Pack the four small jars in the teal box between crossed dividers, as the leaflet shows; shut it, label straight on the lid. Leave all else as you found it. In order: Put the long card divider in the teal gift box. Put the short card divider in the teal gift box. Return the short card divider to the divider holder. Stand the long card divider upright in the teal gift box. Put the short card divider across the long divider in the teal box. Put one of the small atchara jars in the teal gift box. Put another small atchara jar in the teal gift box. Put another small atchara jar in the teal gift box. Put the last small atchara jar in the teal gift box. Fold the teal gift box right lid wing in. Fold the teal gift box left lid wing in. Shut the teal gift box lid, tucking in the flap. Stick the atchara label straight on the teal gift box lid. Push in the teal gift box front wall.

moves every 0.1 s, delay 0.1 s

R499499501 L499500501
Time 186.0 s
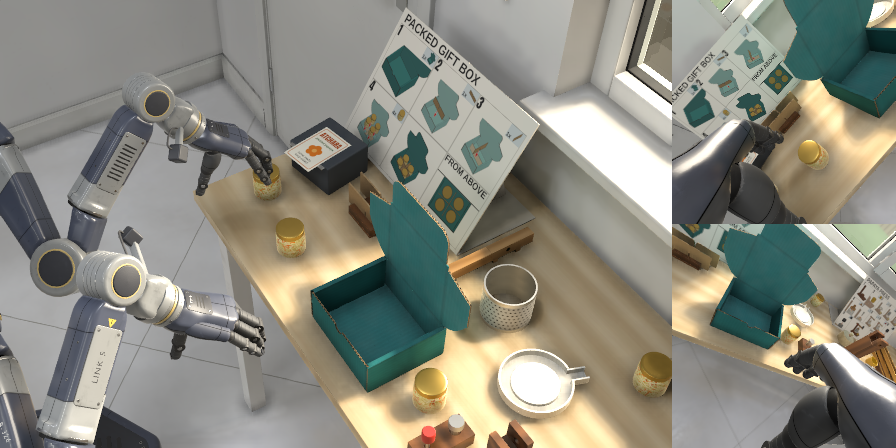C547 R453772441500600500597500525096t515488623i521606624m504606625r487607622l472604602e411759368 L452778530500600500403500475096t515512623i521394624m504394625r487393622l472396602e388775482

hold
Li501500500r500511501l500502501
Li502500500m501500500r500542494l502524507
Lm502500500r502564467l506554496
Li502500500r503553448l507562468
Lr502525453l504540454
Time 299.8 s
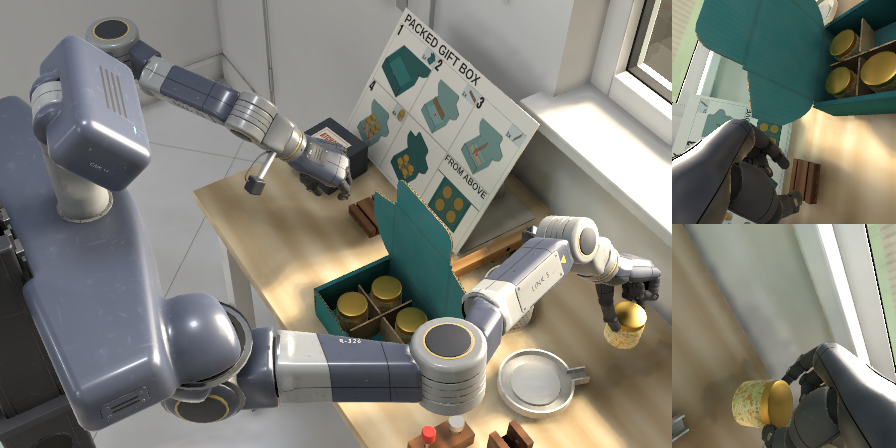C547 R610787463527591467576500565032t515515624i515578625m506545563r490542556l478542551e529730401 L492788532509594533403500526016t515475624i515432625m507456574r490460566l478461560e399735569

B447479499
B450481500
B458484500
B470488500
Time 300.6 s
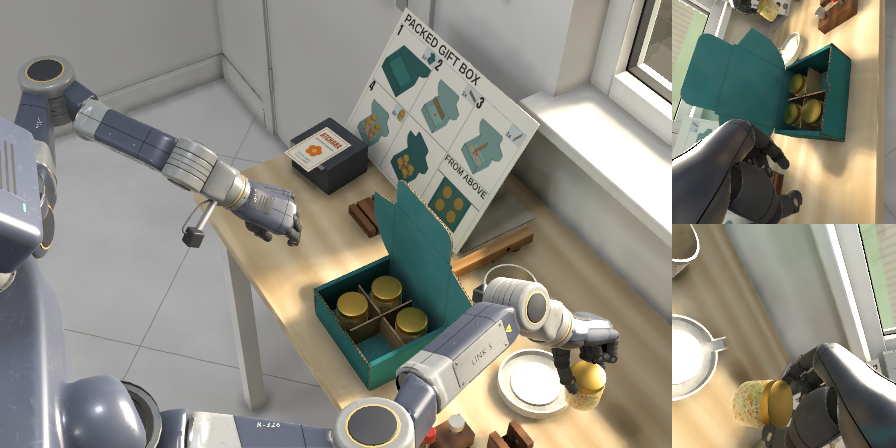C547 R591787437527591468577500564032t515515624i515578625m506545563r490542556l478542551e508731376 L472787506509594533404500526016t515475624i515432625m507456574r490460566l478461560e379735543

hold
hold
hold
hold
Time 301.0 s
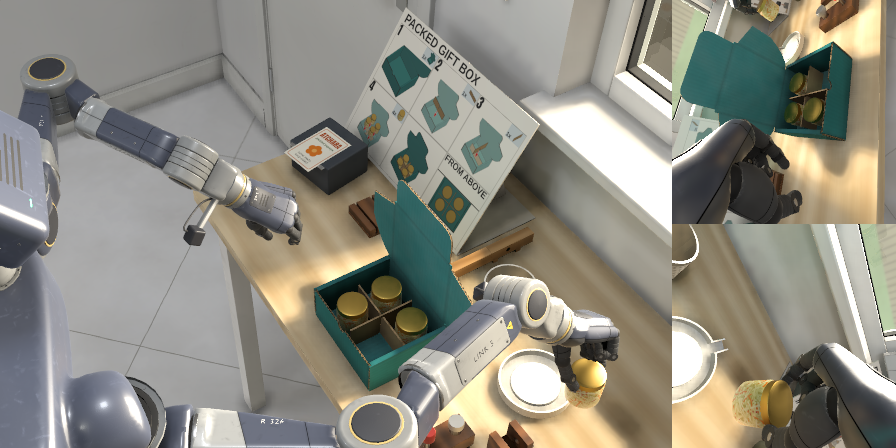C547 R590786437527591468577500564032t515515624i515578625m506545563r490542556l478542551e508730375 L472787507509594533404500526016t515475624i515432625m507456574r490460566l478461560e379735543

hold
hold
hold
R476499495500495500500 L497496503494495498500
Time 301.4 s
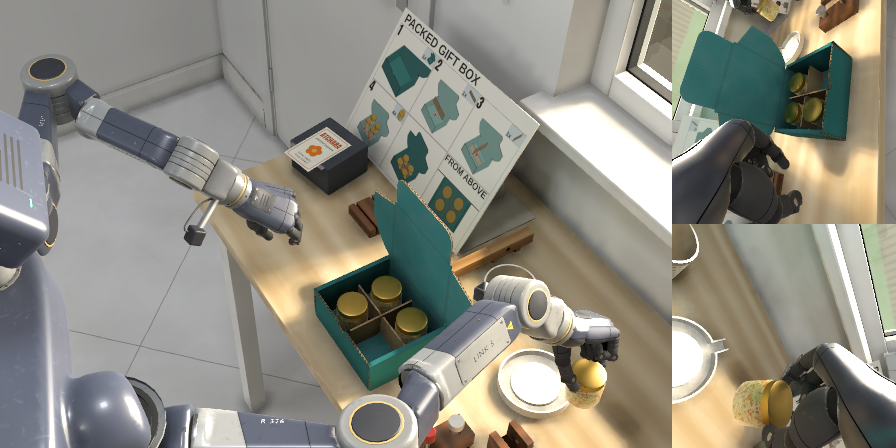C547 R591787438527591468577500564032t515515624i515578625m506545563r490542556l478542551e508730376 L473787507509594533404500526016t515475624i515432625m507456574r490460566l478461560e379735543

R453501491500490500500 L497493507488490495500
R444502489500489500500e492490455 L496492508486489494500
R444502491500489500500e490490461 L496492508486489495500
R445503493500487500500e490492468 L497493510486489495500
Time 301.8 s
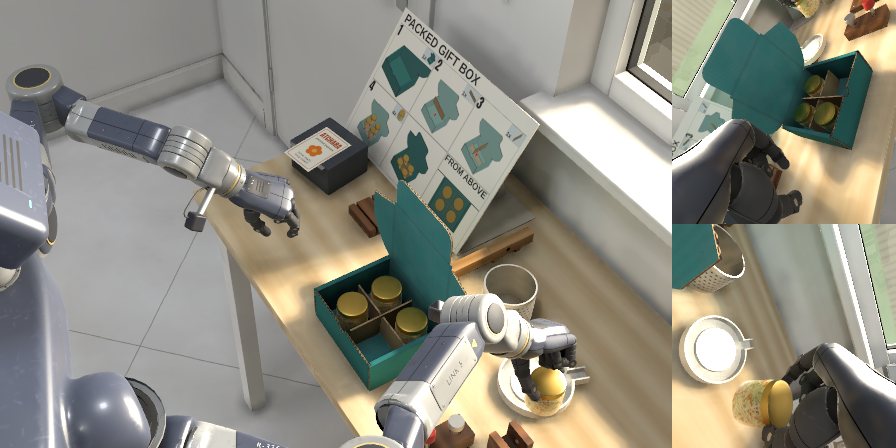C547 R572787435532590472567500574032t515515624i515578625m506545563r490542556l478542551e506727361 L471785509512598518401510512016t515475624i515432625m507456574r490460566l478461560e372739542

R447503496500486501500e489494470 L498494510486488495500
R450503503500484501500e492499480 L497493509486488495500
R454502510500482501500e494499486 L497493508486489495500
R460502515500481501500e497500493 L498494508486489495500
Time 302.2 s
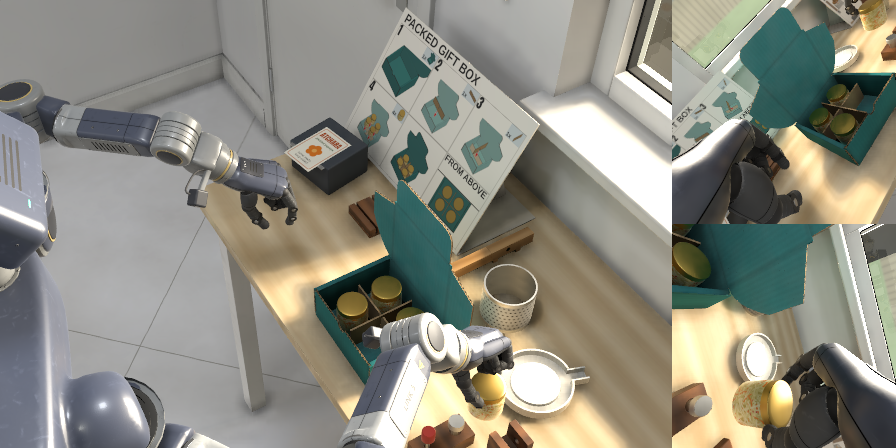C547 R548789436538591481545499589032t515515624i515578625m506545563r490542556l478542551e501725347 L471782513519598497402518489016t515475624i515432625m507456574r490460566l478461560e362747540

R466501518500481500500e500501500 L499494509486489495500
R469501521500481500500e502502504 L501494509486489495500
R469501523500482501500e503500506 L503494509486489495500
R467501528500483501500e506501514 L505495509486488495500
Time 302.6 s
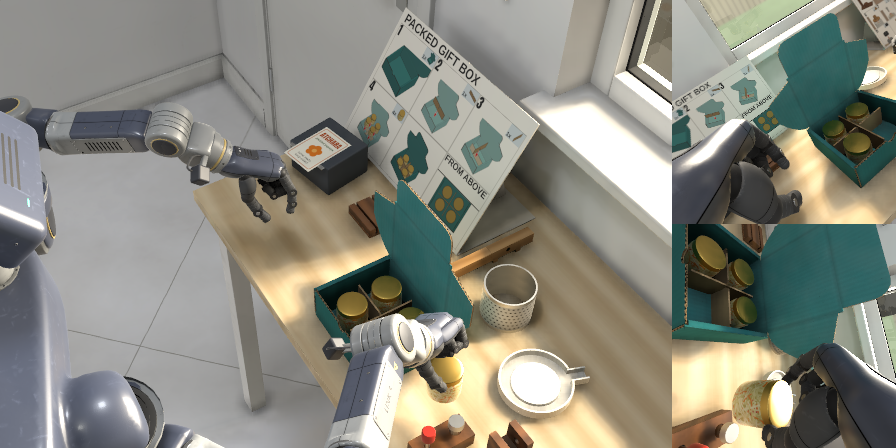C547 R536790444542590491522500598032t515515624i515578625m506545563r490542556l478542551e501725346 L472779516527595482407521471016t515475624i515432625m507456574r490460566l478461560e359752538

R466501533500485500500e509503523 L508495509486488495500
R466501539501490500500e511503530 L510496509486489494500
R467501542 L513496509486489494500
R468501543500499500500 L517496510486489495500
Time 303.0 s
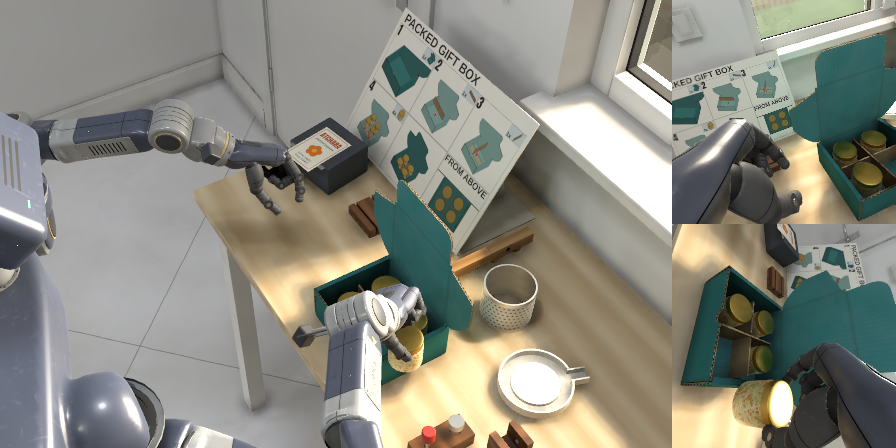C547 R522791459542591499504500600032t515515624i515578625m506545563r490542556l478542551e505726356 L476777520539587468415520451016t515475624i515432625m507456574r490460566l478461560e358758536

R472500540e508505545 L521497510486489495500e516511500
R483499524 L525497509486488495500e519511500
R493499507 L528497509486488495500e524512500
L530498508486489495500e526513499
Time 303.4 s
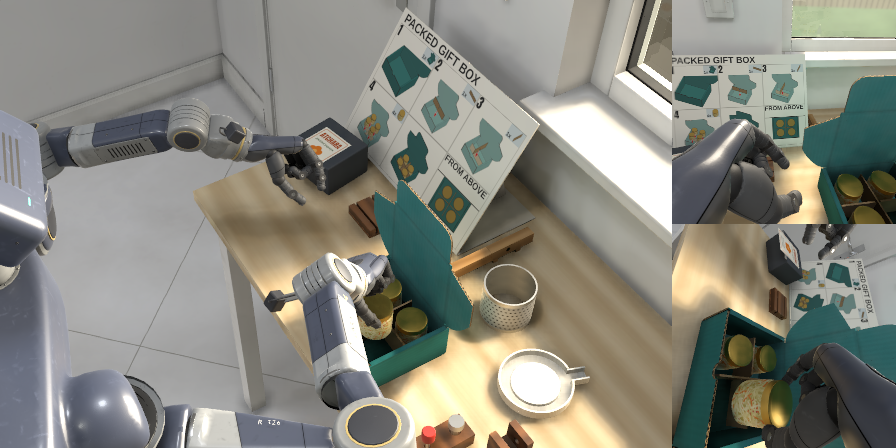C547 R512791473542591498503500600032t515515624i515578625m506545563r490542556l478542551e508728373 L489776525553573457428512432016t515475624i515432625m507456574r490460566l478461560e367765535

R500499498 L532497508486488494500e527512499
L532498509486488494500
L529498509487489495500
L517499505492493497500
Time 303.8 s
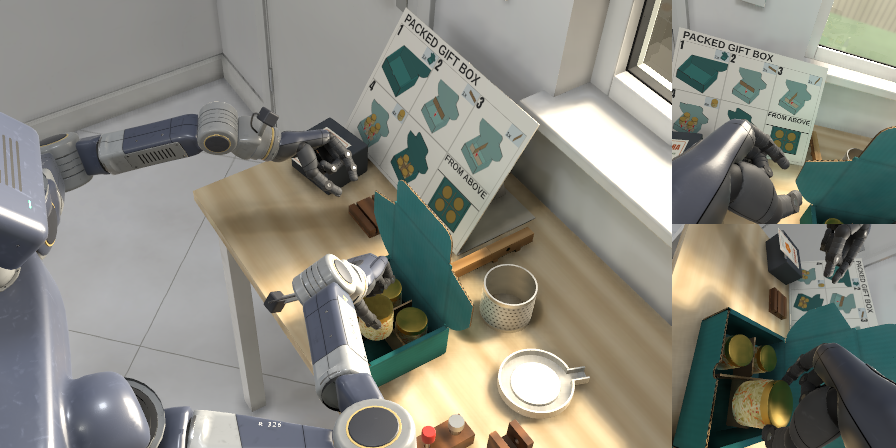C547 R512791473542591499503500600032t515515624i515578625m506545563r490542556l478542551e508728373 L501775529564560453440502420016t515475624i515432625m507456574r490460566l478461560e376769535

L505499501
hold
hold
R500511498
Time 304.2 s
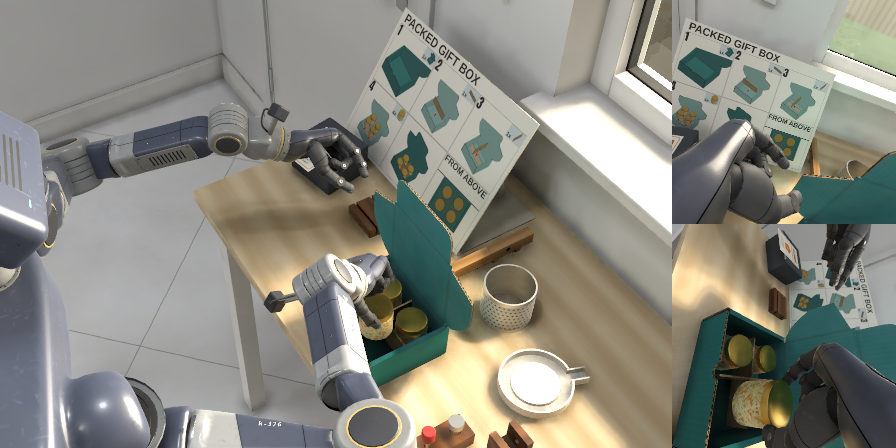C547 R512791473542591499503500600032t515515624i515578625m506545563r490542556l478542551e508728373 L505774530567557453443500418016t515475624i515432625m507456574r490460566l478461560e380771534

R500523498
R500529498
R500529499e501519504 L499499499e501499500
R499527499e500517504 Le501498501
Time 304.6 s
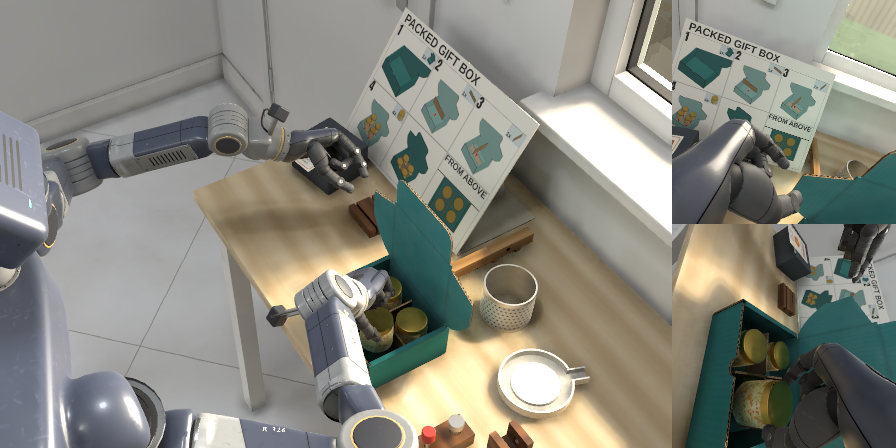C547 R513802473542591499503500600032t515515624i515578625m506545563r490542556l478542551e508734373 L505774530567557453443500418016t515475624i515432625m507456574r490460566l478461560e380771534

R498524499e500515502
R499517499e499514503
R499510499t501514498i501486498r500501500e499510503
R500504499t500505500i500495500e500502500
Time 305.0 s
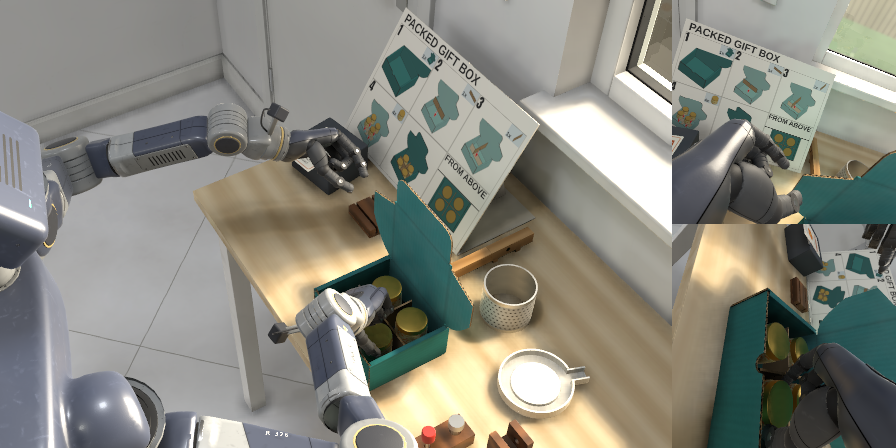C547 R513811473542591499503500600032t515515624i515578625m506545563r490542556l478542551e508741374 L505774530567557453443500418016t515475624i515432625m507456574r490460566l478461560e380771534

R499501499t500499500i500501500r500499500e500501501
Rt500498500i500502500r500499500
Rt500497500i500503500
Rt500496500i500504500
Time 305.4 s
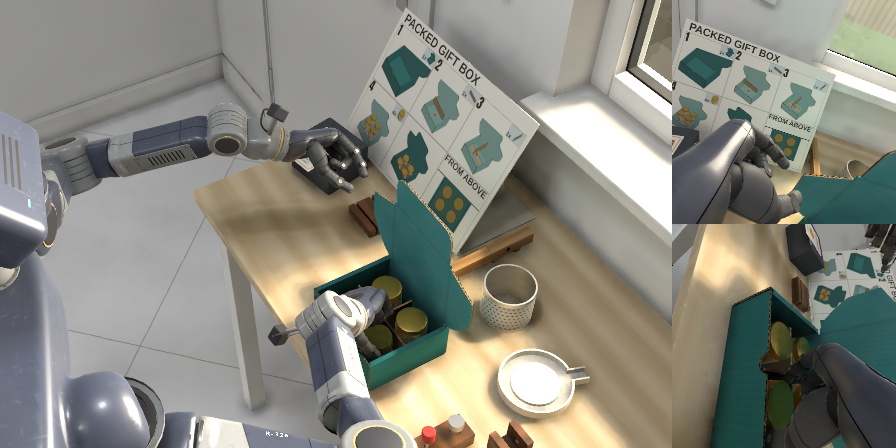C547 R512812473542591499503500600036t515512624i515580626m506545563r490542556l478542551e508742374 L504774530567557453443500418016t515475624i515432625m507456574r490460566l478461560e380771534

Rt500496500i500504500m500499505r500500503l500499504
Rt500498500m500498507r500499503l500499503
Rm500499508r500499507l501498506
Rm500500506l500500503
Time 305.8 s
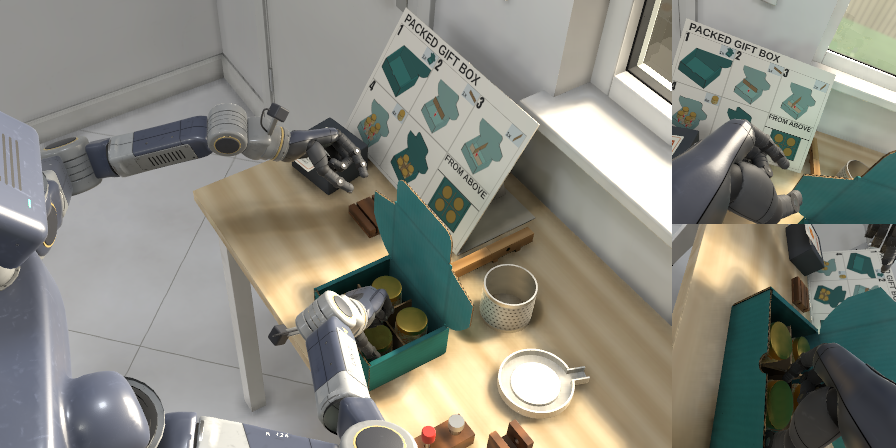C547 R512812473542591499503500600040t515509624i515584626m506544568r490541559l478541554e508742374 L504774530567557453443500418016t515475624i515432625m507456574r490460566l478461560e380771534

Rm500500505l500500503
Rr500500502l500500502
Rr500500502
R500496499r500500502 L500500498
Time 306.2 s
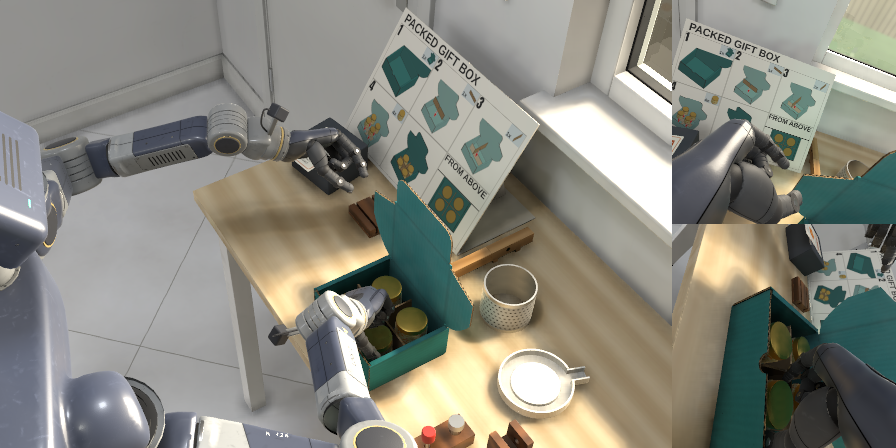C547 R512812473542591499503500600040t515509624i515584626m506543574r490540564l478540558e508742374 L504774530567557453443500418016t515475624i515432625m507456574r490460566l478461560e380771534

R500479499r500500502l501500501 L505504495
R500462498501501501500t500504500i500496500l501499501 L510507492501500500500
R505461493504504504500t500512500i500489500e499477487 L508505493e507502499
R511468488507508508500i500488500 Le504500500
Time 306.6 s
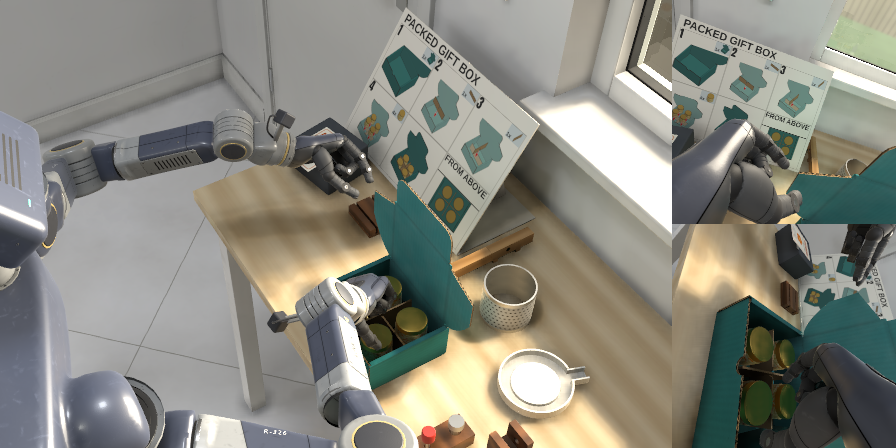C547 R513801473541591500504498600037t515511624i515582626m506543574r490540566l479539559e508737373 L507777528567558453443500418016t515475624i515432625m507456574r490460566l478461560e382772534

R514479485509510510500t500510500i500488500
R515487484510511510500t500508500i500494500
R515491484510511510500t500502500i500496500
R515492484510511510500t500503500
